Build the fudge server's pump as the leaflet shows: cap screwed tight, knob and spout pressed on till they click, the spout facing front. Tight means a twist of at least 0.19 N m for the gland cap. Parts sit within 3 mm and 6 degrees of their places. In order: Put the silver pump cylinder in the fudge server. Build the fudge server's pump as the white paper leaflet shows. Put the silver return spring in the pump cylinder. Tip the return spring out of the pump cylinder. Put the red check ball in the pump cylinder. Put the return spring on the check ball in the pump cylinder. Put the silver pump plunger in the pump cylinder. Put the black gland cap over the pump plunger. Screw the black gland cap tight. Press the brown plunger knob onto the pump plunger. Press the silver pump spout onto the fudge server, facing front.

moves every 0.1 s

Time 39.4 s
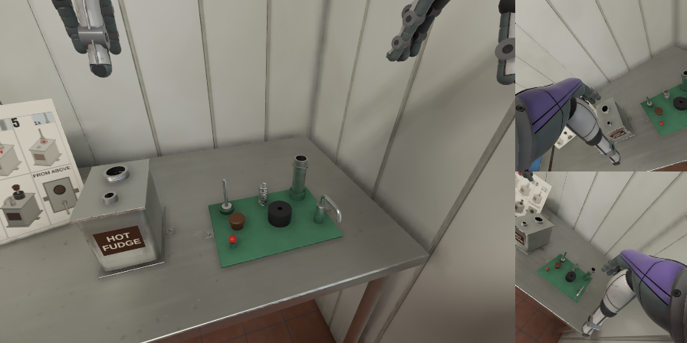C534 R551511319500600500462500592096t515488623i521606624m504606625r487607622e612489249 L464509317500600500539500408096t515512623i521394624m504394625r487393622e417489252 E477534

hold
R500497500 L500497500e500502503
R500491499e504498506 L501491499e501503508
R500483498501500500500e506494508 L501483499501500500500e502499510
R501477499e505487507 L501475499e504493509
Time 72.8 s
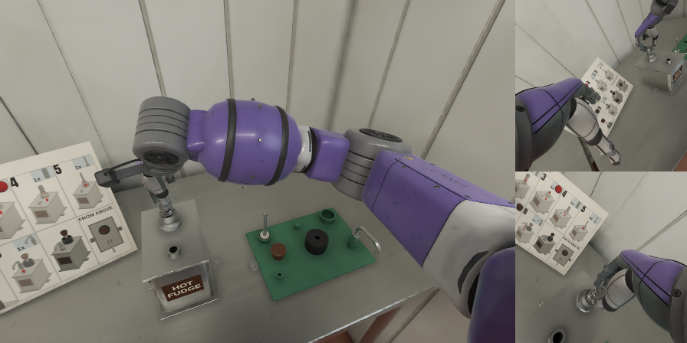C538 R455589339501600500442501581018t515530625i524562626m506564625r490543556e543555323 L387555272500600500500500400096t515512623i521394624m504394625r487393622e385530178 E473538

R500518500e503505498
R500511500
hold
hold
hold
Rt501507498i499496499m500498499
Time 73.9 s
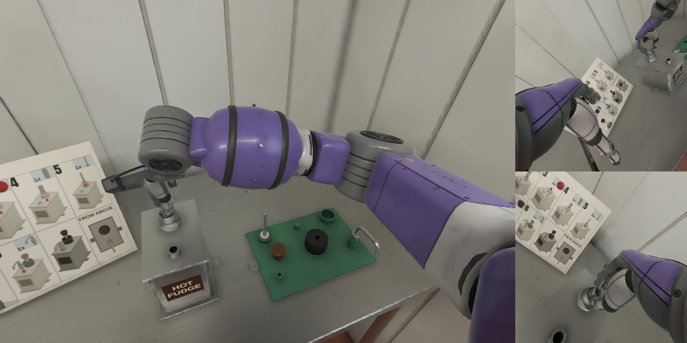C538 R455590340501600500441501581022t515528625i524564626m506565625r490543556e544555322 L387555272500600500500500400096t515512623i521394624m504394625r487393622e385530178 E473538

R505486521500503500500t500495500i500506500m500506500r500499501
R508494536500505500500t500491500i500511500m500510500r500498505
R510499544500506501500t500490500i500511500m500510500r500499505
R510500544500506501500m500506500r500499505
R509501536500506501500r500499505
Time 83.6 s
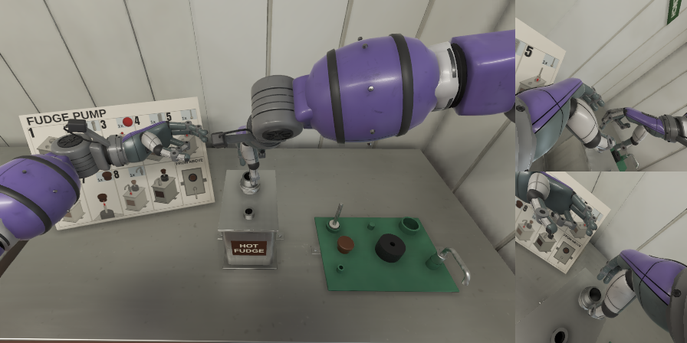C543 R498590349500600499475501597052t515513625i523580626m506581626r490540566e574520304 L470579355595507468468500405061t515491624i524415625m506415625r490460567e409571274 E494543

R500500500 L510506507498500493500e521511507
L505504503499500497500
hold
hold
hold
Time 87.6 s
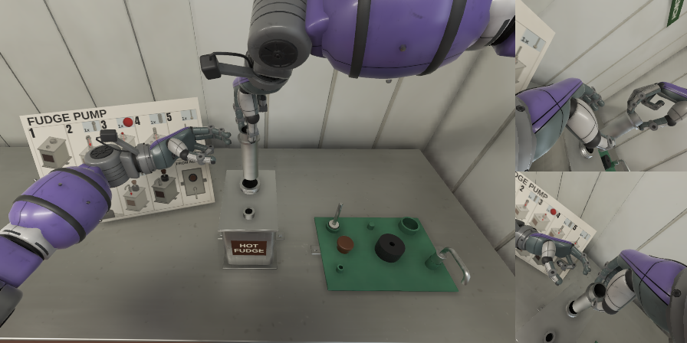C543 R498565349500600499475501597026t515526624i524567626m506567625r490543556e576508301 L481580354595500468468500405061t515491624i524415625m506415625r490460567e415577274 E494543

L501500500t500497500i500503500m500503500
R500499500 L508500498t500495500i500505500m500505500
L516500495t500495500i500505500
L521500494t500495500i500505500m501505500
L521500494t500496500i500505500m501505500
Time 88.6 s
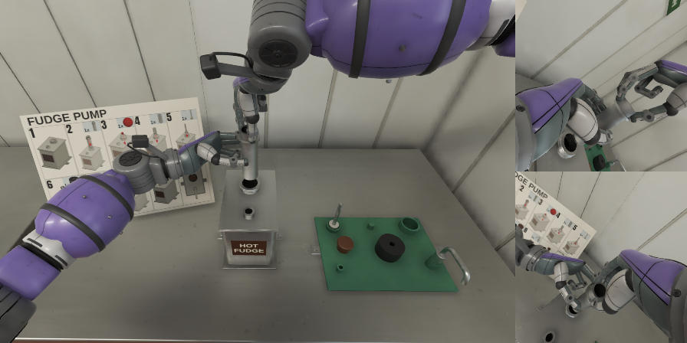C543 R498565349500600499475501597026t515526624i524567626m506567625r490543556e576508301 L498580350595500468468500405036t515480624i524429625m506429625r490460567e418581273 E494543

L504500499t500496500i500505500m500505500
L500500500t500496500i500505500m500505500
Lt500496500i500505500m500505500
Lt500499500i500501500m500501500
Lt500490498i499504499m500504498r500500498
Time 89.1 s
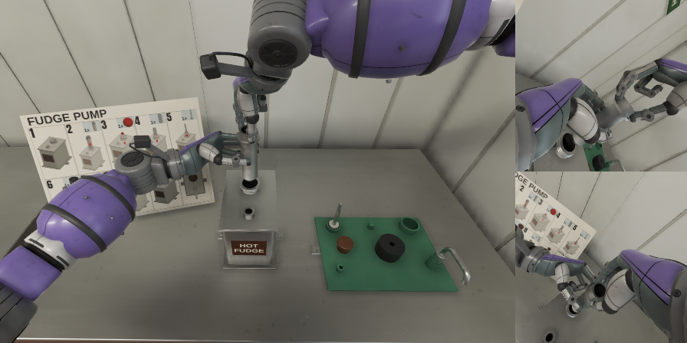C543 R498565349500600499475501597026t516526624i524567626m506567625r490543556e576508301 L498580350595500468468500405030t515478625i524433626m506433626r490460567e418581273 E494543

Lt501480495i499508497m499508496r500500497
Lt502473492i498512496m499512495
Lr500500497
Lt502474492i499513496m500513495r500500497
Rt501521493
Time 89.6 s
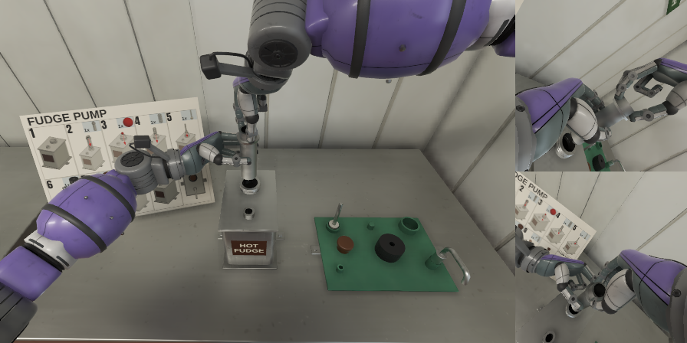C543 R498565349500600499475501597026t517526624i524567626m506567625r490543556e576508301 L498580350595500468468500405026t515475624i524434625m506434625r490460562e418581272 E494543

Lr500500497
hold
Lr500499497
R500500500t500516496i498490497m500494498
R500500500500499500500t500505499i499497499m500498499
Rt500499500i500501500m500501500 Lr500499498
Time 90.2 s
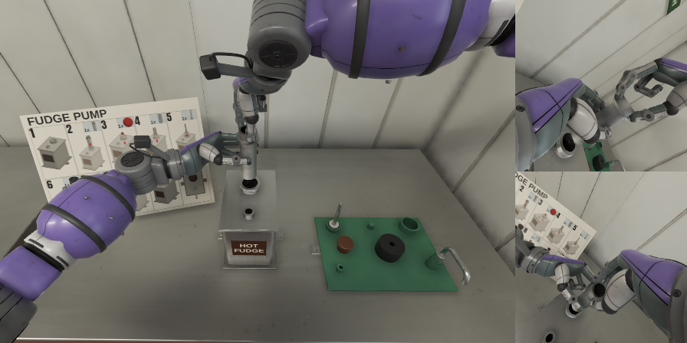C543 R498566349500600499475501597027t517526624i524567625m506567625r490543556e576508301 L498580350595500468468500405026t515475624i524434625m507434625r490459558e418581272 E494543

R500499500500499500500t500499500i500501500
R500499500500498500500t500499500i500502500m500502500
Rt500498500i500502500m500503500 Lt504476493m499512496r500499499
R501498500500499500500t499495500i500506500m500506500r500499502
R500489499t498492500i500508500m500508501r500499505
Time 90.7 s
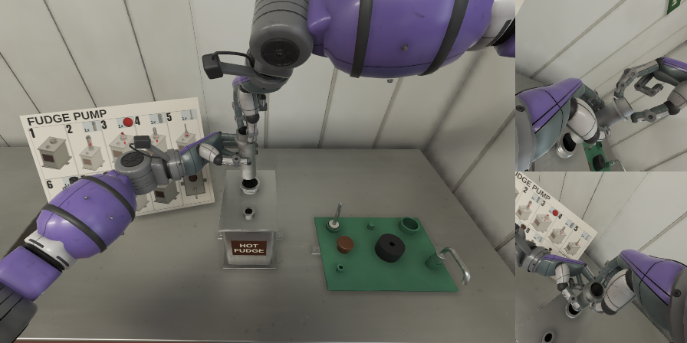C543 R498565349500600499473500596034t517522625i525572626m506571625r490543556e577508301 L498580350595500468468500405024t514474624i524435625m506435625r490457556e418581272 E494543

R500479499500500501500t498494500i499506500r500499505
R503478500500501505500r500499506
R507486501499502510500i499500500r500499505 L499499499
R511497502499502514500r500499504e526509491 L492499498501500504500e488493499
R512506501499502516500r500499503e529515490 L482497496503500508500
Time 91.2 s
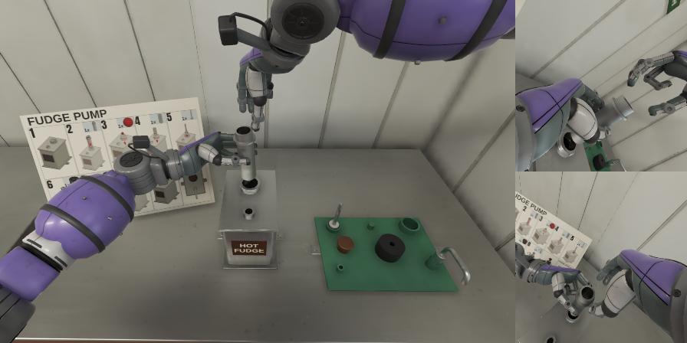C543 R500557350487599499475498597046t516516625i523578626m506577626r490541564e583508298 L497580349595502468468500405024t515474624i524435625m506435625r490457556e417580272 E494543

R512510501499503518500e530520489 L469495493504500513500
R511510501499503518500r500500501 L462495491505500516500
R512511501498503517500 L460499489505500518500
R512511501498503517500 L463502488506500518500
R511511502498502518500 L467508487506501518500
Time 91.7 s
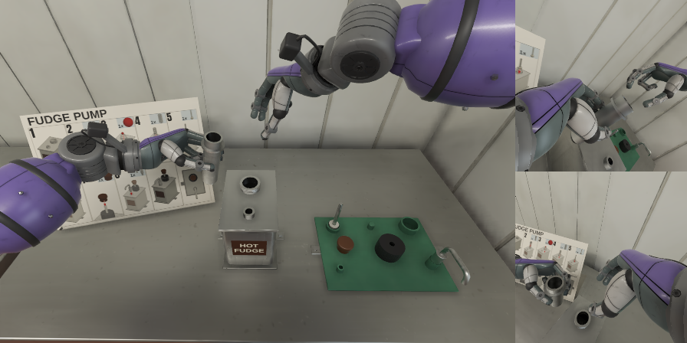C543 R505562350457590499481493598046t515516625i523577626m506577626r490540566e598519291 L478581345590531470469500405024t515474624i524435625m506435625r490457556e400569267 E494543

R511511502498502518500 L471513486506501519500
R511511501498503518500 L476518485506500518500
R512511501497503518500 L478522484506500519500e481484484
R512512501497502518500 L479524483506501519500e483485485
R511512502497502517500 L480523484506500519500e485486485
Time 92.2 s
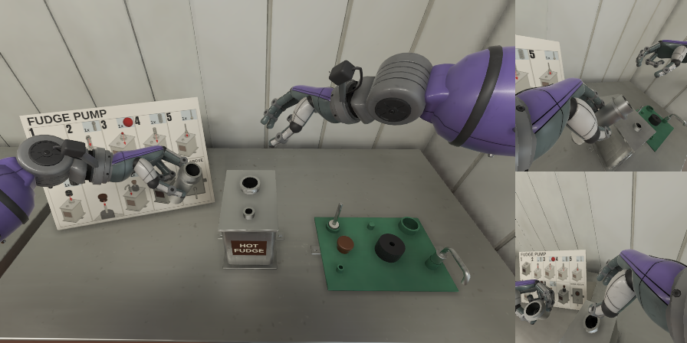C543 R510567351430572498488492599046t515516625i523577626m506577626r490540566e607530283 L464592337574562475468500405024t515474624i524435625m506435625r490457556e390561258 E494543

R511513501497502517500 L480524484506500519500t505476492i498511497m499512495e486488484
R510511501498502517500 L481522484506500517500e489489485
R509510501498501515500 L483520486505500515500
R506508501498501513500e501493499 L486517489504500513500
R506509502498501511500e496478505 L488516490503500512500
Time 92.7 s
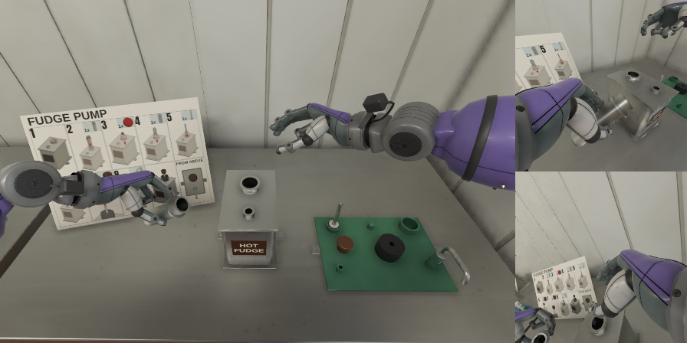C543 R514572352413549497493493600046t515516625i523577626m506577626r490540566e611534279 L454604330552584483469501405024t517474624i524434625m506435625r490457556e384556251 E494543

R509509502497502513500e494476508 L487520489504501514500t501477492i498513496
R511509502497501515500e495491506 L487526488505501517500
R511512501497501517500e498509503 L489532489505500519500
R509512500496501517500e499518501 L492534492506500519500
R509514501496501517500e498522501 L494538493506500518500
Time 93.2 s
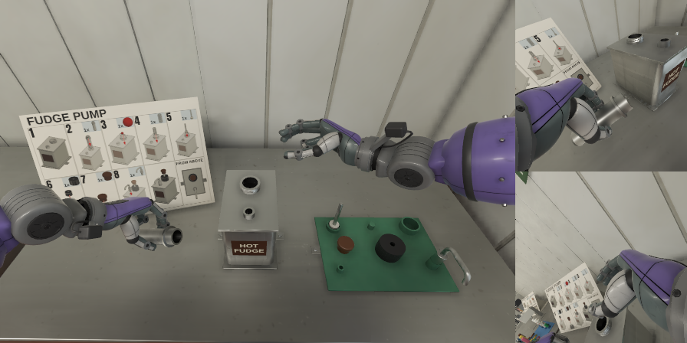C543 R519577352403523498497497600046t515516625i523577626m506577626r490540566e609532281 L447620325525596491468499405024t517474624i523434625m506435625r490457556e383556248 E494543

R509512502497500517500e496521502 L496539495506500518500
R508512501497500515500e495518504 L497536496506500518500
R506507501498500511500 L499525498506500517500
R504505500498501507500 L501513498505500516500t500477493
L502501498505500515500
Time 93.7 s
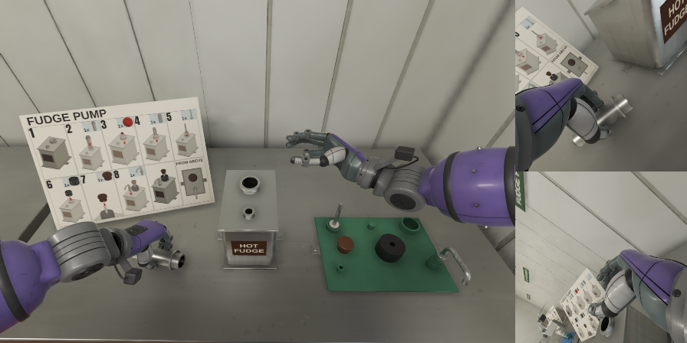C543 R522581353400500497497501600046t515516625i523577626m506577626r490540566e607540283 L445635323495600502468500405024t517474624i523434625m506435625r490457556e388566249 E494543

L503495499504500514500
L504495499504500514500
L504495499504500513500
L505494498504500513500
L505493498504500514500
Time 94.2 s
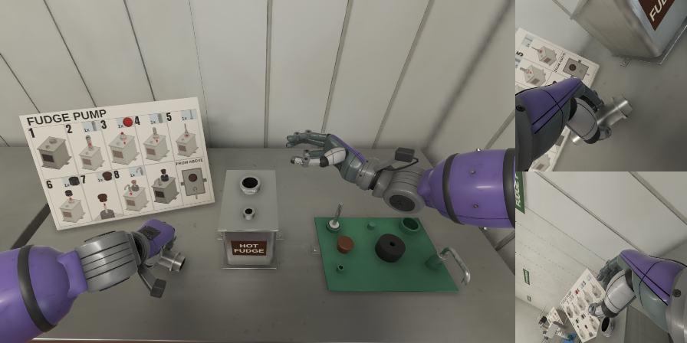C543 R522581353400500498498501600046t515516625i523577626m506577626r490540566e607540283 L445633323471595510469500405024t516474624i523435625m506435625r490457556e392570252 E494543

L506492498504500513500
L506492498504500513500
L507492498504500513500
L507493498504500512500
L506495498503500511500
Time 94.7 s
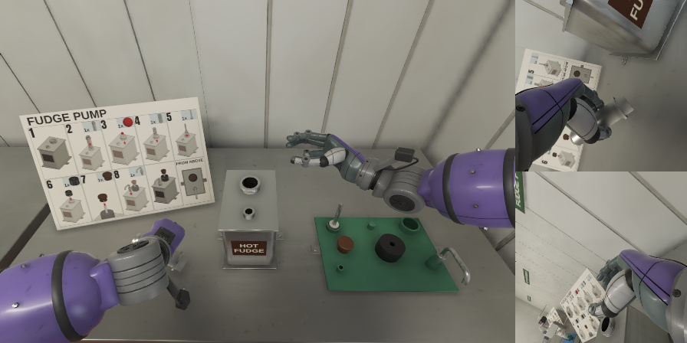C543 R522581353400500498498501600046t515516625i523577626m506577626r490540566e607540283 L448629322450585517469500405024t516474624i523435625m506435625r490457556e398575257 E494543

L504496499502500507500
L501498500
hold
hold
hold
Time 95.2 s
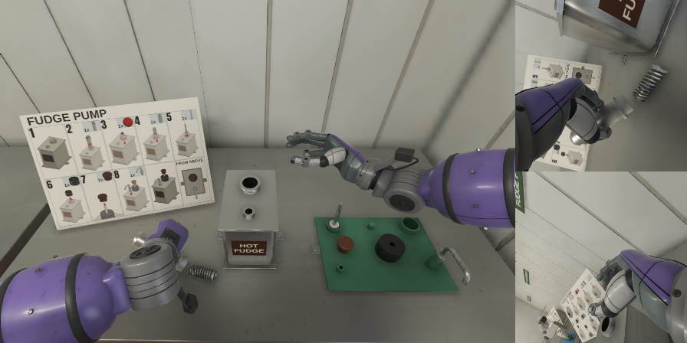C543 R522581353400500498498501600046t515516625i523577626m506577626r490540566e607540283 L448628322445581518469500405024t516474624i523435625m506435625r490457556e400577258 E494543

Rt500497500i500503500m500503500 L498493500499500496500e493491500
R500499500501500499500 L495485500497500492500
R498497500501500496500m500503500 L492477501496500488500
R497494499501499493500 L491474501495500485500t500477493m500512495
R497491498502499489500 L492472503495500483500
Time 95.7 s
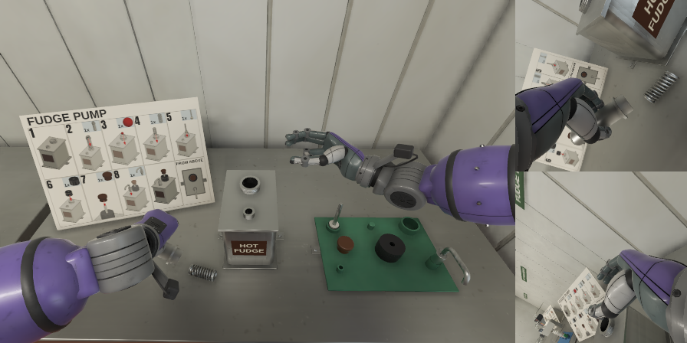C543 R521580353400505497497500600052t515514625i523580626m506580626r490540566e608538282 L446620322459590514469500405024t516474624i523435625m506435625r490457556e393569255 E494543

R497489498503500486500 L496473504494500482500
R496488498503500485500 L501476506494500482500
R495488499503499485500 L504479508494500482500
R495488499503499485500 L505481509494500481500
R494487499503499485500 L505480510495500481500
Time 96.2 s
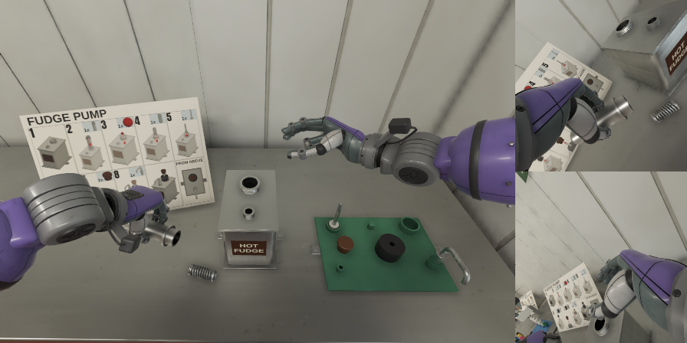C543 R519575352405531497496496600052t515514625i523580626m506580626r490540566e611531279 L448609325490599503468499405024t514474624i523435625m506435625r490457556e386560252 E494543

R494488498502499485500 L505481509495500482500
R494488498502499485500 L506481509494500482500
R494488498502499485500 L506482510494500482500i499511497
R494488499503499485500 L506482510494500482500
R494488499503498485500 L505482509495500482500e499494502
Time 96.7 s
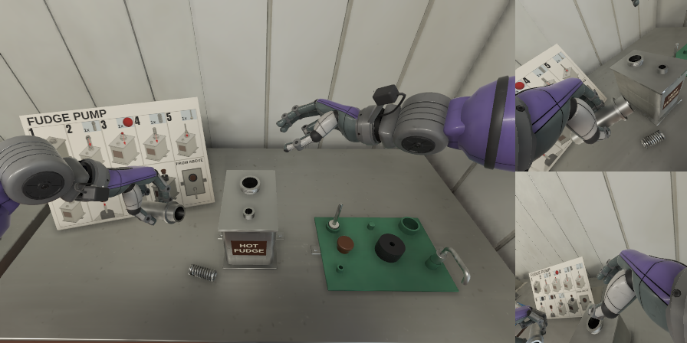C543 R517569351417555498493493600052t515514625i523580626m506580626r490540566e610521279 L452599330523597492468499405024t514474624i523435625m506435625r490457556e385557253 E494543

R494489498502498485500e491474504 L505482509495500481500
R494488499502499485500e492479503 L506483509494500481500
R494490498502498485500e492485504 L508484509494500482500t503476493
R494488498502498485500e492487504 L510484510494500482500
R494489498502498484500e491489505 L513486511494500482500
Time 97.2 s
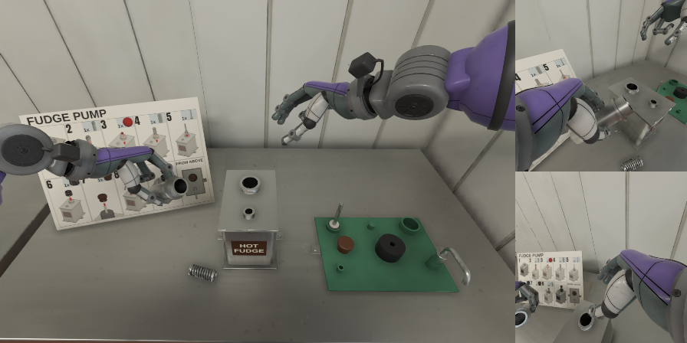C543 R515564350435576498488493599052t515514625i523580626m506580626r490540566e605511281 L457590334553583482468500405024t514474624i523436625m506435625r490457556e387557255 E494543

R493488498502498484500e490489506 L518487513495499482500
R493489499502498485500e487486507 L522490513495499482500
R494490499502498486500e485481506 L525492514494500482500
R493488499502498486500 L527491515494500482500
R493490498501498485500 L529493515494500482500
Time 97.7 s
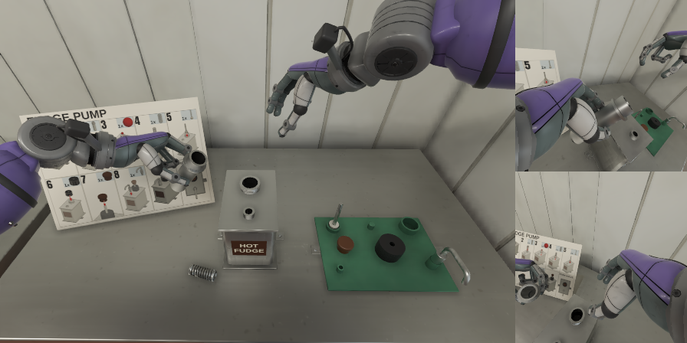C543 R512559350458591499483493598052t515514625i523580626m506580626r490540566e598503285 L470584341577559474468500405024t514474624i523436625m506435625r490457556e395565263 E494543

R493490498501498485500 L529493515495500482500t504476493
R493489498501498485500 L530493515495500482500
R493489499501498485500 L529493515494499482500
R493490499501498485500 L529494514494499483500
R492491498501497485500 L529495513495500483500
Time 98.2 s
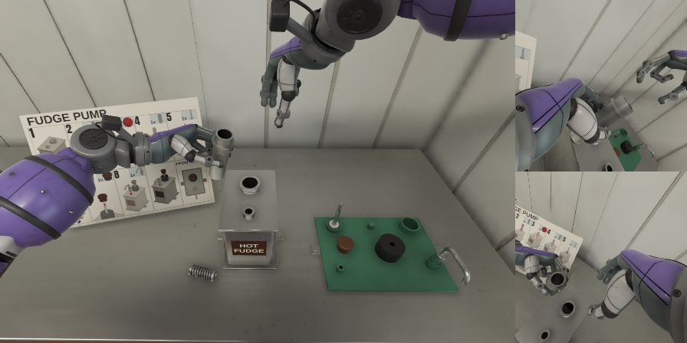C543 R510554349484599499478497597052t515514625i523580626m506580626r490540566e587493288 L486579348591528469468500405024t514474624i523435625m506435625r490457556e409574271 E494543

R488497498501498487500 L528498508496500484500
R484504499501498489500e469488508 L525503502497499486500
R482510499500499493500 L521506497498499489500
R481512500 L517506495499500491500
R483515500 L509505497
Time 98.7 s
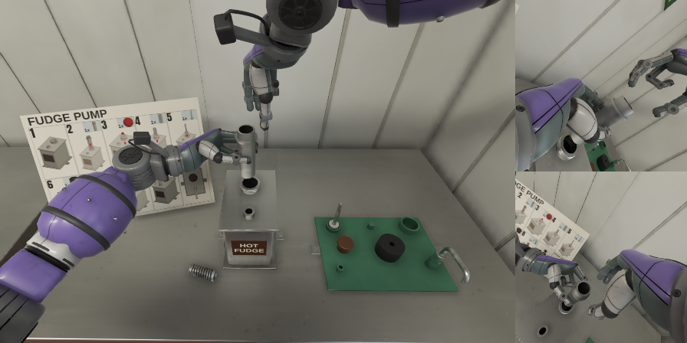C543 R502557349500600499475501597052t515514625i523580626m506580626r490540566e574489292 L499580350595504468468502405024t514474624i523435625m506435625r490457556e421583272 E494543

R486513500 Lt505476492
R492507500 L500499500
hold
hold
hold
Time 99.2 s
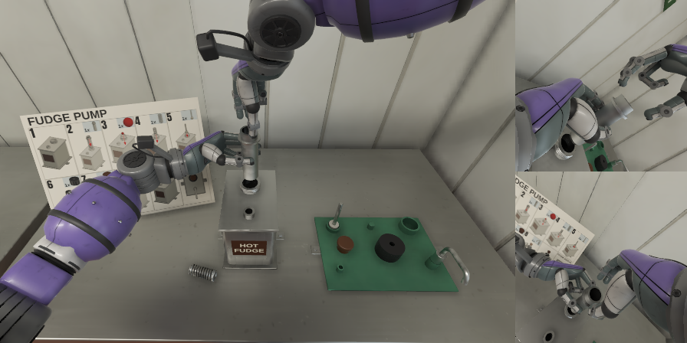C543 R498560349500600499475501597052t515514625i523580626m506580626r490540566e570490294 L499580349595503468468502405024t516474624i524435625m506435625r490457556e422584272 E494543

R500500500
R500501500t500504500i500497500m500497500 L500500500
R500506500t500506500i500495500m500494500
R501511501i500495500
R500513501t500505500i500494500m500494500
